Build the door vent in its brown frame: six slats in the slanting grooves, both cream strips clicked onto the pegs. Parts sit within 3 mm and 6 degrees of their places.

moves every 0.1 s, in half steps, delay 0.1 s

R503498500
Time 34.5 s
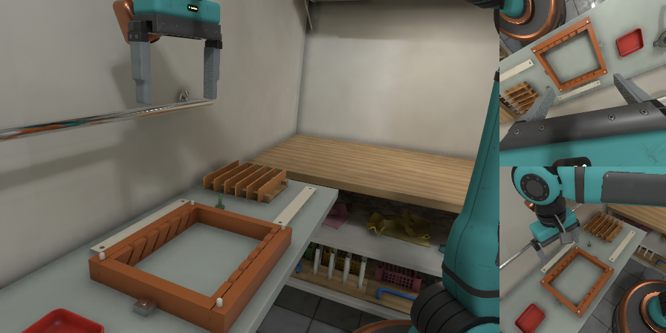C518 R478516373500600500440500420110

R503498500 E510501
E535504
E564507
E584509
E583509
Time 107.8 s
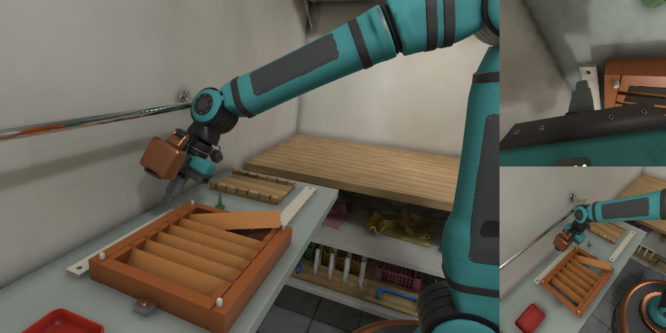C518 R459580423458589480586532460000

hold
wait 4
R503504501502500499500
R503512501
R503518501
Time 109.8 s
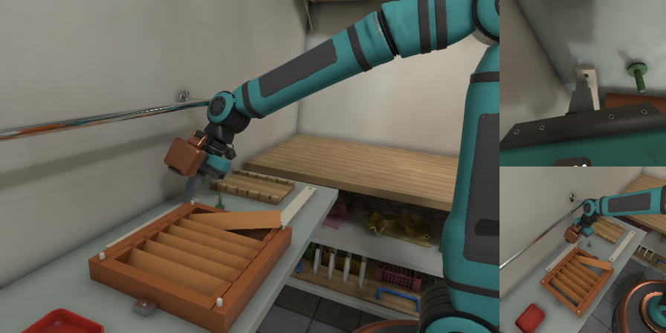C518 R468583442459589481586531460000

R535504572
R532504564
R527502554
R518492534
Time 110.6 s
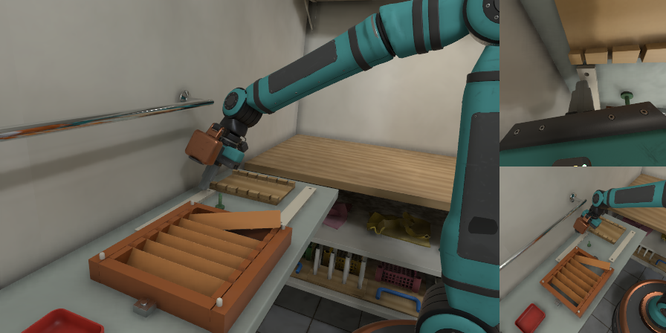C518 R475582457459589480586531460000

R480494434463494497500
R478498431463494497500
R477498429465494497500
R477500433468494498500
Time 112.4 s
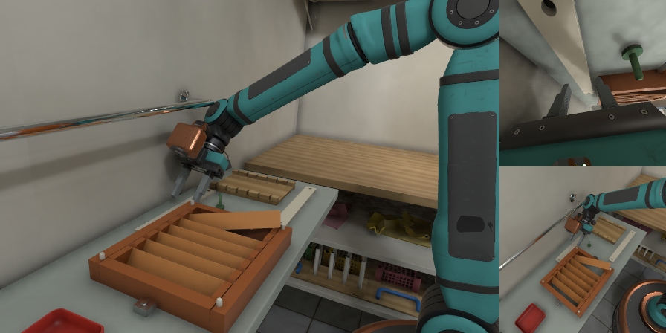C518 R467581435465574443590510458046

R516486492482518476500
R527486478478520471500
R547482461482520471500
R565480449485520474468
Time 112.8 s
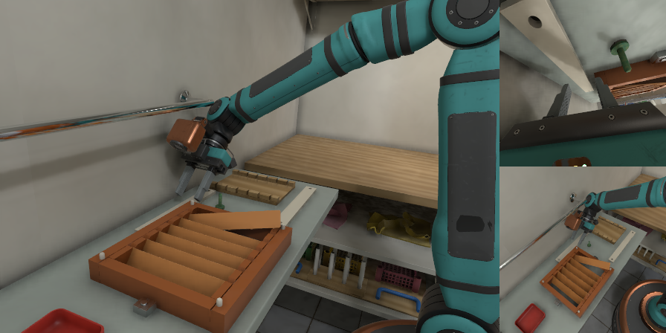C518 R470580436467573440587499451046

R577476438489520479500
R580472436491522479500
R578466433492524481500
R574462432492528479500
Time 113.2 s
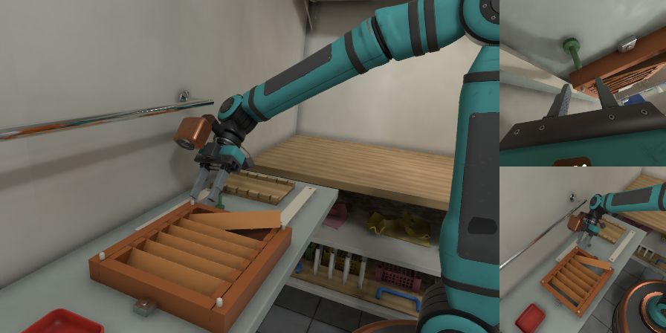C518 R481576426470572438579482441046

R568462438491532476500
R560464447490536474500
R552472461488538473500
R544478473486538471500
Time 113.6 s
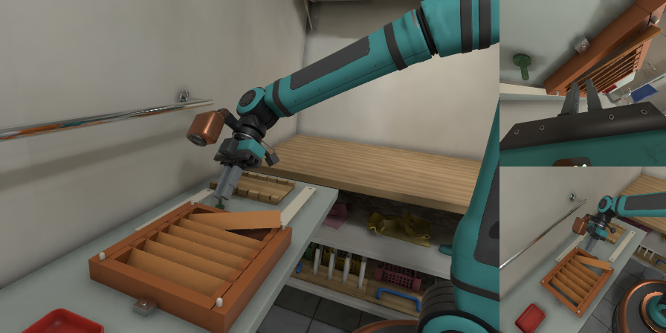C518 R492570416469573439565470430014

R535484482486538470500
R530488489487538471500
R526490493488538471500
R525492496487538470500
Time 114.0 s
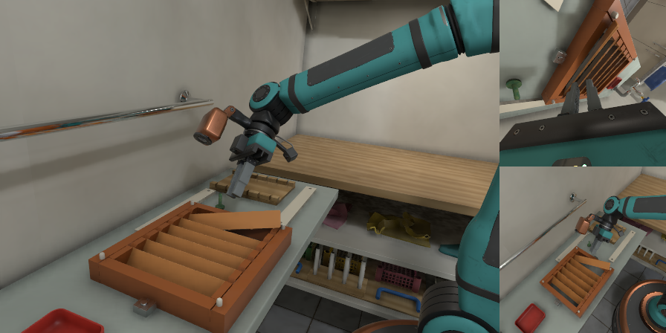C518 R497568413468574440546457422014

R523494497487538472500
R522496500487538472500
R520496502488538471500
R518498502486538470500
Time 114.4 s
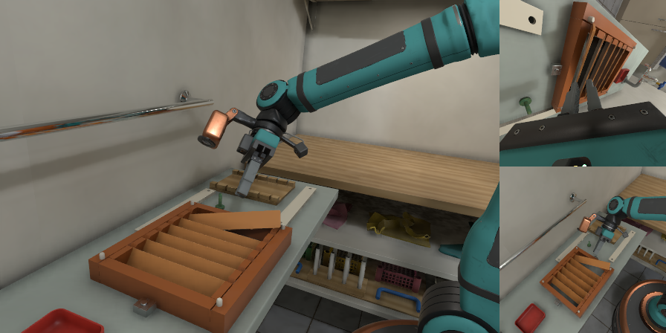C518 R501567412467574442518444419014

R518498502486538470500
R516498503485538471500
R514498502487536472500
R512502499489532475500
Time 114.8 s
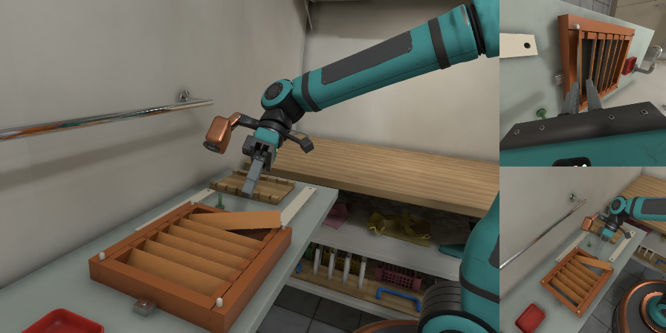C518 R504567413467575443491437423014

R510512488492522481500
R506522477
R503520480
R503512486500502500500
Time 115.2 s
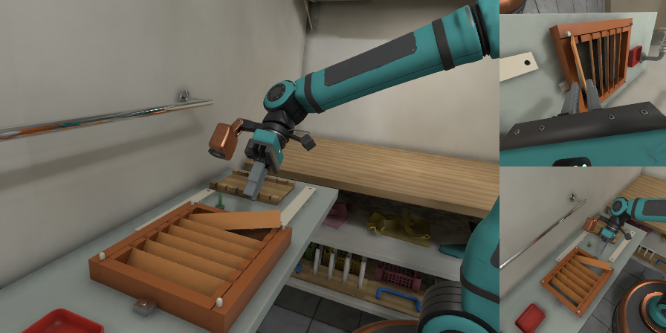C518 R505569412468576444472436429014

R502504495
hold
hold
hold
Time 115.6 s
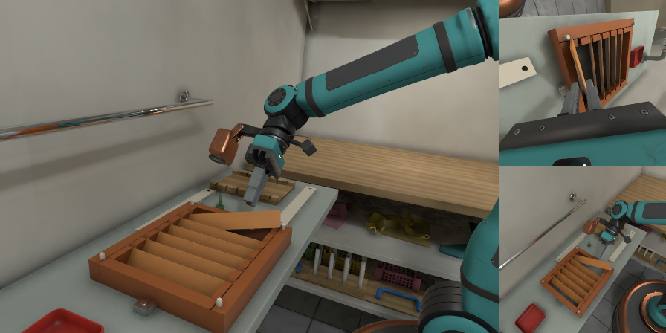C518 R506570410468576444472436429014

hold
R503506492
R507512484497498499500
R506520478
R506520476
R504514483
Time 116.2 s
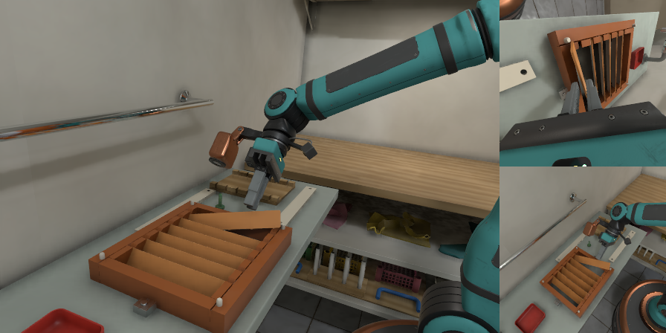C518 R506572409468576443472435429014

R503506490
hold
R501500497500500500486
hold
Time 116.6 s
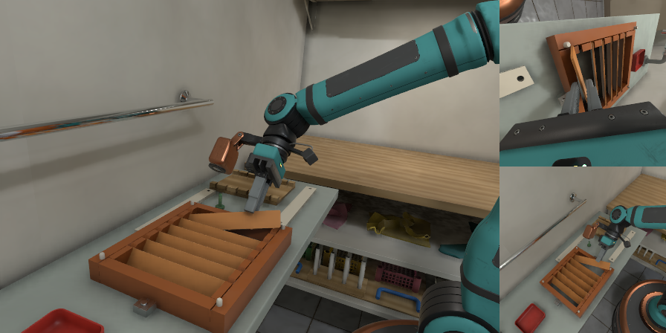C518 R506574407468576443472435429014

hold
R502498499
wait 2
R503494501503504503500
R504490500504508505500
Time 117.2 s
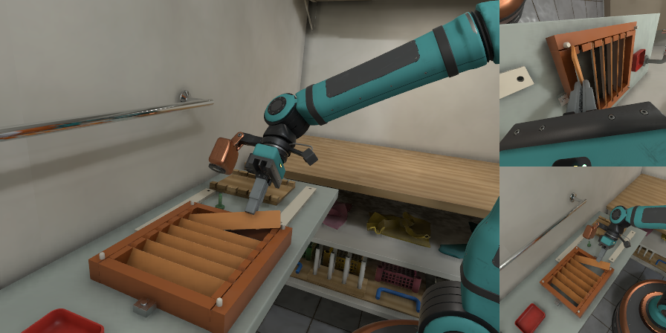C518 R506574406468576443472435429003

R507486501506512509500
R507484501508514510500
R506482504508514510500
R506482504508516510500
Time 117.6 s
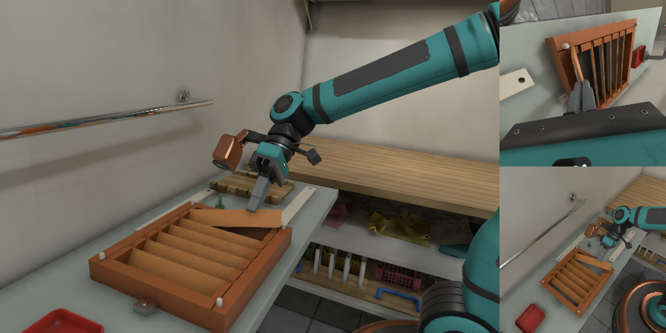C518 R507573407463576447470436429003

R504482505509516511500
R503484503509516511500
R502484504507514510500
R502486504506512508500
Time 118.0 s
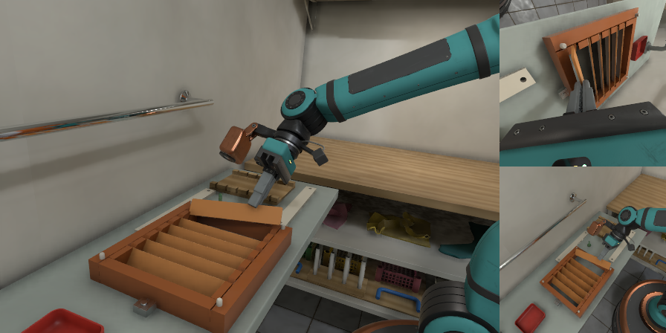C518 R507571407456576453468437429003

R500490504505508506500
R501494502
hold
hold
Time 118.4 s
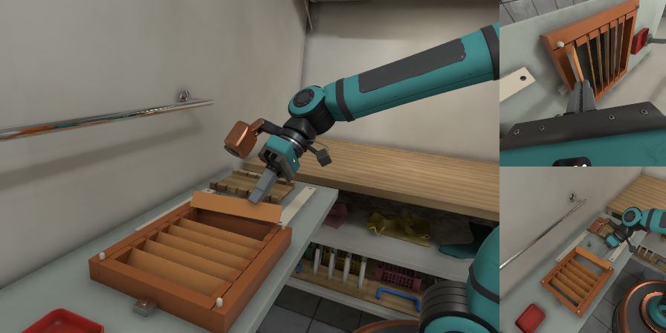C518 R507569408449576459466438429003

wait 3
R497502495498500501500
R496508491497500499500
R494514487
R495518485
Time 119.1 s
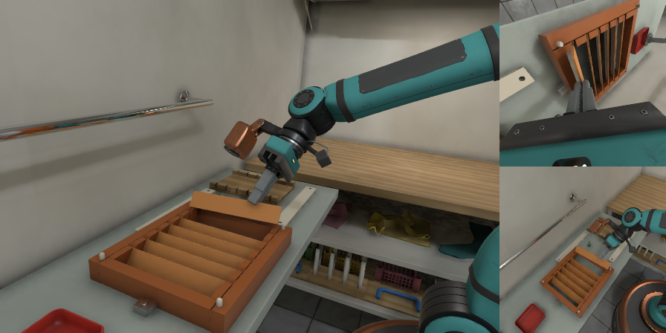C518 R507570408449575458466438429003

R496516487501502502500
R494514487
R494514487503504505500
R495518485503506507500
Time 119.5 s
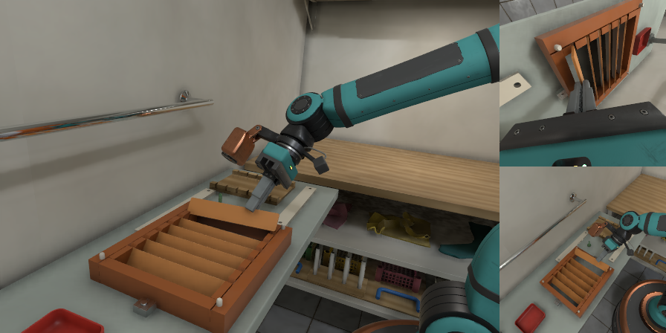C518 R506572406449575459466438429003

R494524478503506507500
R492530475503504505500
R492530475
R494526478
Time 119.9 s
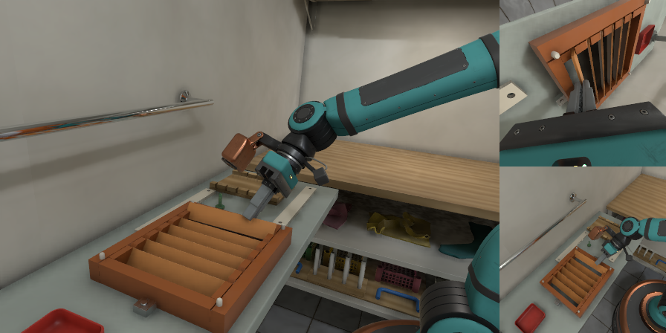C518 R505576403445574461466438429003

R496516487
hold
hold
hold
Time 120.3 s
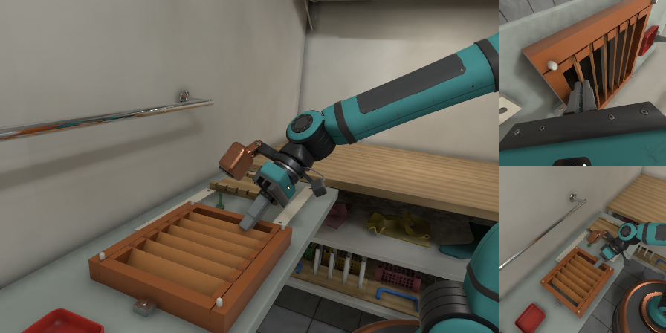C518 R504580400445574462466438429003

R502500499500500500510
R502500499500500500506
R502500499
hold
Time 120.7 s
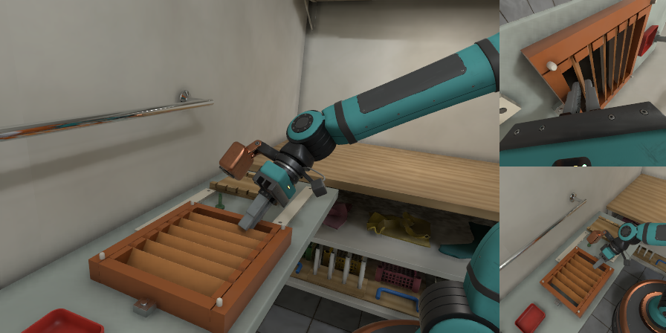C518 R504580400445574462466438429007

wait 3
R506484508
R510470517
R515454531501496502500
R517446536503492505500
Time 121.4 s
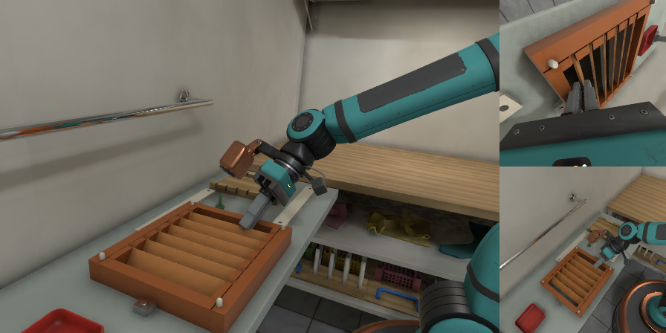C518 R504578401445574462466438429007

R508454531507480510500
R499468522511470515500
R490482513516462517500
R486488509517458520500
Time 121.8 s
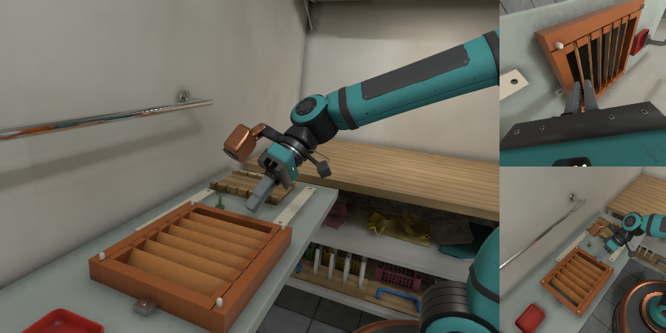C518 R506571406445573459475439425007

R484488508516458521500
R483490509516458522500
R483490509516458521500
R482490508516458520539
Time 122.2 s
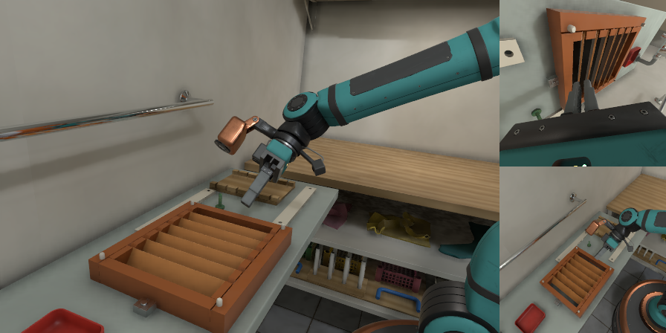C518 R503570408447571453500445417007

R481492509515456519500
R480494509515456520500
R479494514516456520500
R477494514515458521500
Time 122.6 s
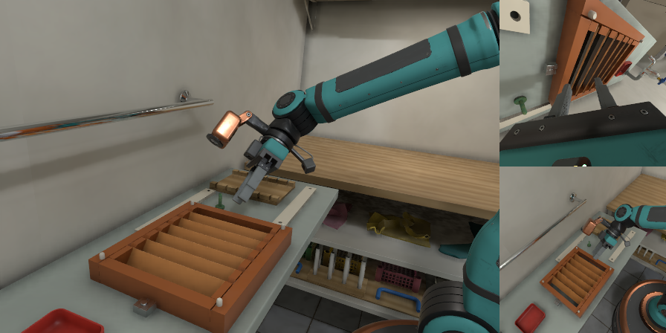C518 R500569409451570447525453415046

R477496517516458521500
R476500520515458520500
R472504522515456519500
R469508528514456518500
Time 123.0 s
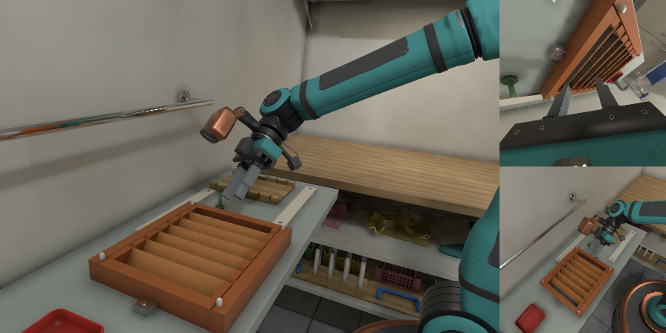C518 R496568412456569442550465421046

R463516535514456518500
R454522543513456519500
R447530551512460517500
R441534556511464514500
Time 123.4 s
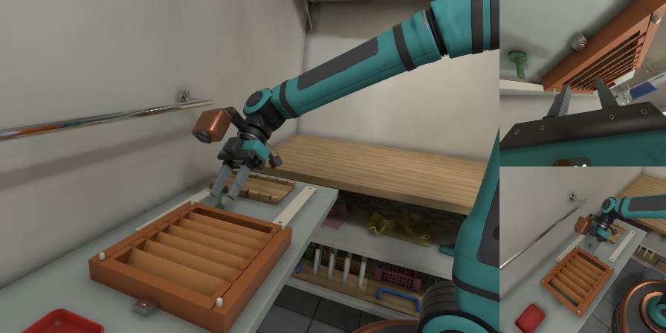C518 R490571417464570438571477433046

R436532557509470514500
R433528554507476512500
R427522553506480515500
R426518551508484519500
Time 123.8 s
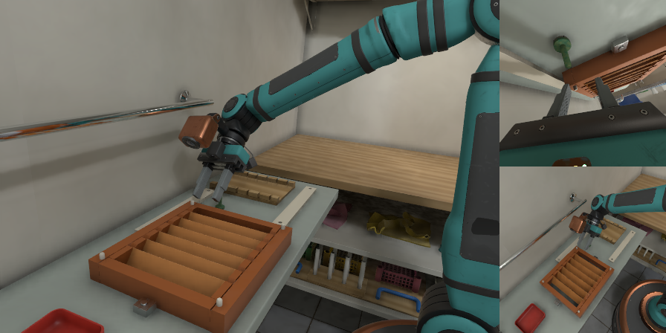C518 R480576426470571436583487446046

R437518543510484524500
R452518532513486527500
R471516518513488525500
R484514508511490521500
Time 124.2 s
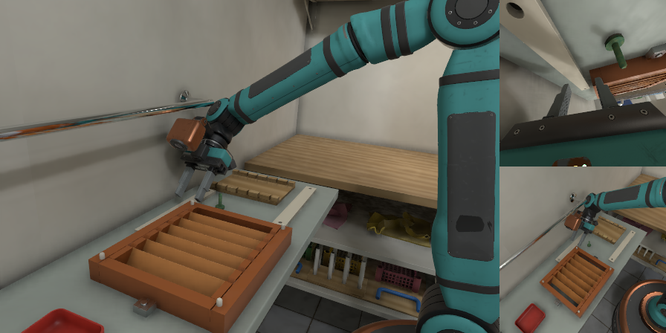C518 R469579433468570436589499454046

hold
hold
hold
hold
